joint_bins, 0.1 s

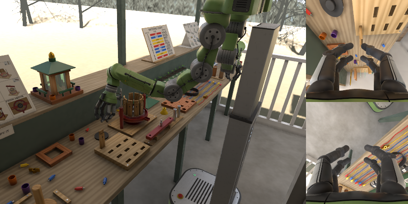R joints 85 -18 62 67 123 144 -6, 112 -584 201, 0 0 -100, 72 69 0, 35, tips 18 -26 147, 18 26 147, -18 26 147, -18 -26 147. L joints 27 7 26 77 119 119 103, 488 497 191, 4 41 -91, -100 10 0, 18, tips 18 17 147, 18 -17 147, -18 -17 147, -18 17 147. Torso joints 809. Base. Camera -249 1187 785, 48 -76 -44, -83 -55 5

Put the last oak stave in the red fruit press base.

128 128 128 128 128 128 128 72 128 128 128 128 128 128 128 128 128 128 128 128 132 131 126 125 129 125 132 36 128 128 128 128 128 128 128 128 128 128 128 128 128 128 128 128
